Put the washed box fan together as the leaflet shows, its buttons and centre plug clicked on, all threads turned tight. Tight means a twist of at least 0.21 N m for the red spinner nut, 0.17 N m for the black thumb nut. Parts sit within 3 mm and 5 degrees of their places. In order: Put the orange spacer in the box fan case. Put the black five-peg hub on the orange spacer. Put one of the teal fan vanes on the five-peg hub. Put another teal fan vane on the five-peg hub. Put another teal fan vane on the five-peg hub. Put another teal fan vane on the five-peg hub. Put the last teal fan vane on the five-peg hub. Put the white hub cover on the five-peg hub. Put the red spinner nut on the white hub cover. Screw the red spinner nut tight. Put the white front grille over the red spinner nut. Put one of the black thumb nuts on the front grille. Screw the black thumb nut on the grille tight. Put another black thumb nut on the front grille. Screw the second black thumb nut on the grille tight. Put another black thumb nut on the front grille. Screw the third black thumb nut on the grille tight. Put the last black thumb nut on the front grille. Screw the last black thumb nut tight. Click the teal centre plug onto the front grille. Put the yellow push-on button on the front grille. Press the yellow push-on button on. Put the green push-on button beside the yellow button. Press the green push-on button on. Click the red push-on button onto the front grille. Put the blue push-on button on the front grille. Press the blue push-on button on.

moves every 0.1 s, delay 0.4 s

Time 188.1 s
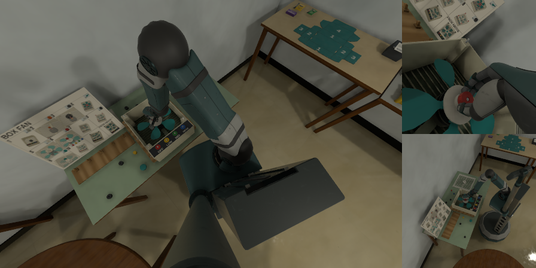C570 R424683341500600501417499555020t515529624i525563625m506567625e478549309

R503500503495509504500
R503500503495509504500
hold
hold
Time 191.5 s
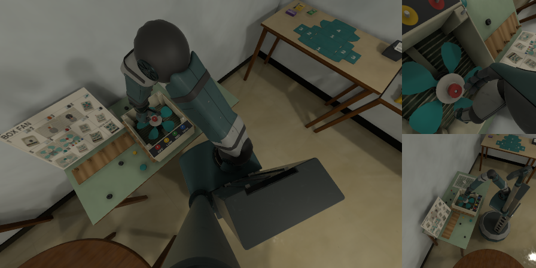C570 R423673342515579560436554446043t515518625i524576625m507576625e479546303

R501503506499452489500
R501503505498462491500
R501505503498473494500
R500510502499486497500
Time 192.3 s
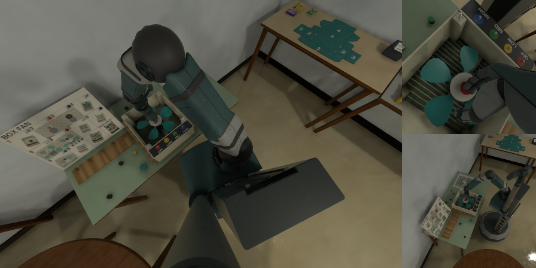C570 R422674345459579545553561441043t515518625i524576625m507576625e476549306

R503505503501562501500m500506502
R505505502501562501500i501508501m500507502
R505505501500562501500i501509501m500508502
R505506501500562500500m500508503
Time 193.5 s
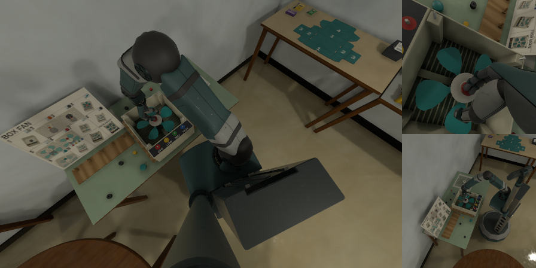C570 R429676343558580515422560482041t515518625i523573625m506574625e472554311

R498507495499562499500i502513501m500511503
R497507495498562499500
R497508496498562499500i502513501
R496508497498562499500i502513501m501511503
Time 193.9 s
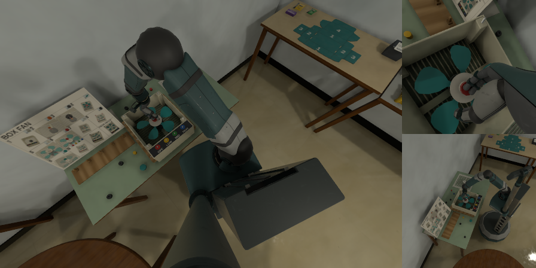C570 R428676339547581464436559549041t515518625i524573625m506574625e474553312

R496508498498562499500
R496508499499562499500i502514500m501512502
R496509500499562499500
R497509502499562499500
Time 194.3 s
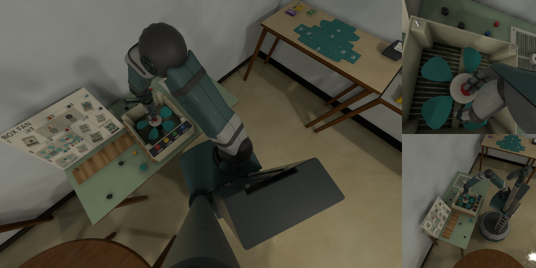C570 R424676338501581441496559580042t515518625i524574625m506575625e476551311

R497509502499558499500i501514500
R498509501500537500500
R498509499500515500500
hold
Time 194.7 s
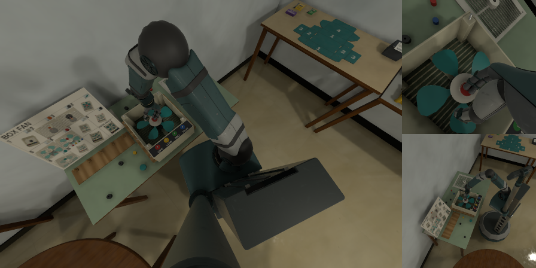C570 R421676339454580461559560553043t515518625i524575625m507576625e477550309

Rm500511503
R499509499500505500500i501514501
R499509501500526501500
R499508502501544501500
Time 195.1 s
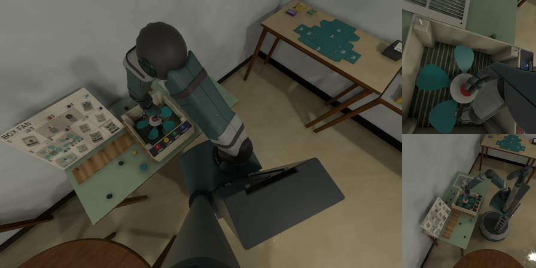C570 R420676342441580489579560514043t515518625i524576625m507576625e477549308

R499500501500534501500
R499492500t500499500i502515500m499511502
R500490500501498502500
R503490500502487504500i501506500m499501500
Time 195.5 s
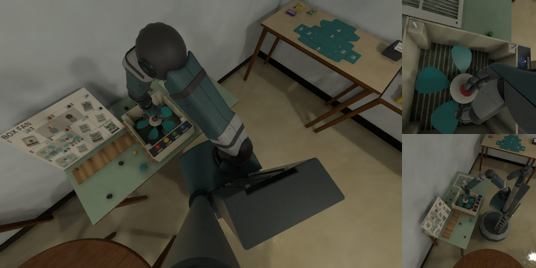C570 R420676342440580498580560502043t515518625i523576625m507576625e476550308

R505492501505474505500i499492500m500493499
R505493502507462506500i499488500m501491498
R505496502510453506500i499489499m501493498
R504500502513449505500
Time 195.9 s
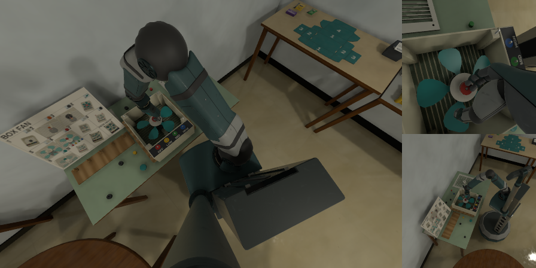C570 R421673343441580514577560481056t515517625i525589626m506587627e478548306

R503503502515448504500
R501504501517447502500i500499500
R500503501519447500500
R499503500521448499500
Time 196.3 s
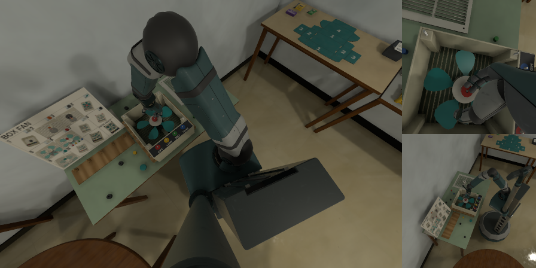C570 R422670343434574489570566526048t515516625i524580626m507579626e483544305

R498503499522449498500
R497503498523450496500
R498503497524451495500
R499504496526451494500
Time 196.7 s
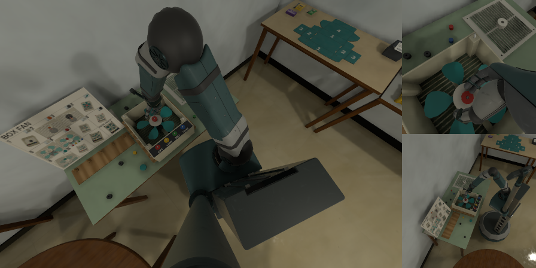C570 R423672342452579462525554580046t515517625i524577625m507578625e485543307

R499504495527452494500
R499505494528454493500
R500507494528456493500
R501508494527460493500
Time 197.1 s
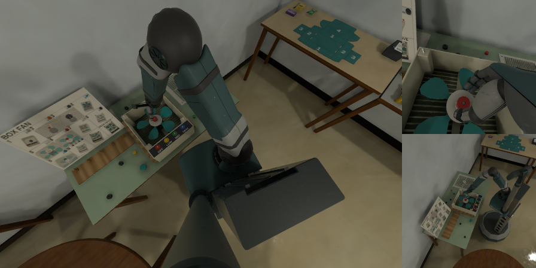C570 R424673342484593467461525589046t515517625i524577625m507578625e485544307

R501507495522470494500
R501506496515479496500
R501504498508489498500
hold
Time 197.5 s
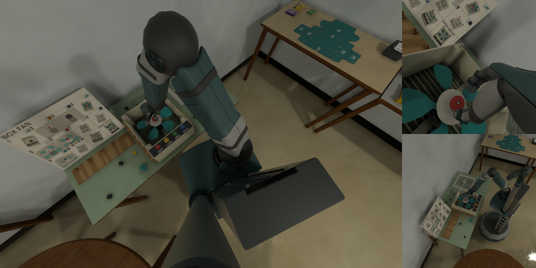C570 R424676341505600504413502549046t515517625i524577625m507578625e483544305

R500500499
hold
hold
hold
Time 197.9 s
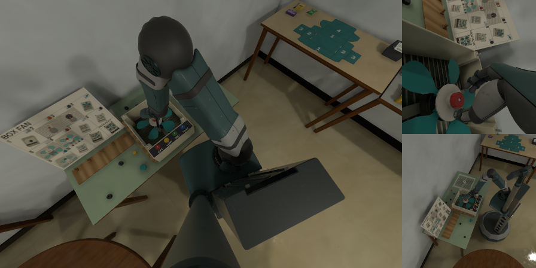C570 R425678341505595530402500518046t515517625i524577625m507578625e480546305

R499507500
R499513501
R499514501
R500510500
hold
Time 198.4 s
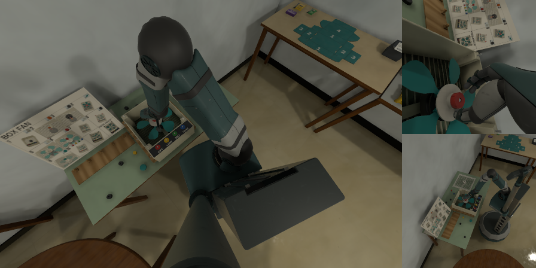C570 R425678341505595530402500518046t515517625i524577625m507578625e480546305

R500501500
hold
Rt500505500i500495500m500495500
hold
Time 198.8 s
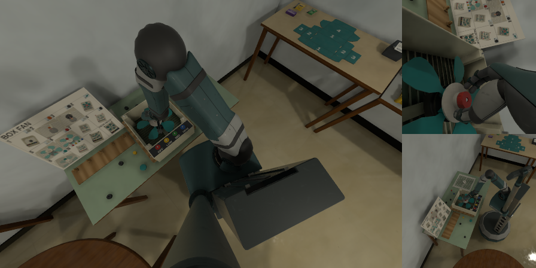C570 R425683341505595530402500518046t515517625i524577625m507578625e477549307

Ri500495500m500495500
Rt500504500i500496500m500495500
Rt500504500i500496500m500495500
Rt500504500i500496500m500495500
Rt500505500i500496500m500495500
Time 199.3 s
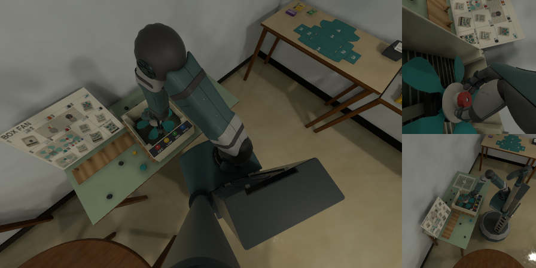C570 R424683341505595530402500518038t515520625i524573625m507574625e477549307

Rt500505500i500496500m500498500
Rt500502500i500496500m499500500
Rt500500499i500496500
Rt500507499i499498500m500496499
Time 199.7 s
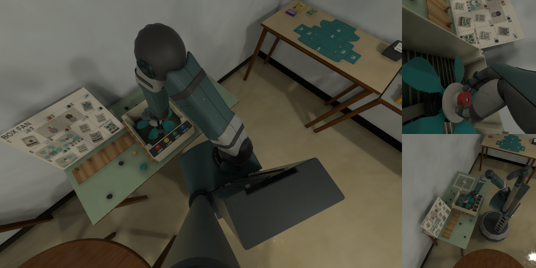C570 R424683341505595530402500518029t515525625i524568625m507568625e477549307

Rt501519495i499493498m500490497
Rt502524493i498491497m500488496
hold
Rt502523492i498490497m499487495
Rt503526491i498489497m499486495
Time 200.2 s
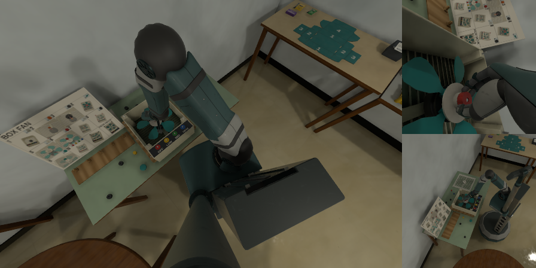C570 R424683341505595530402500518025t515527625i524565626m506568626e477549307

R500500501499502500500t503529489i498487496m499485494
R500500502496505501500t504531488i498486495m499483493
R500499502494508501500
R500499503493509502500
R500499503494509502500
R501499503494509502500
R501499504494510502500
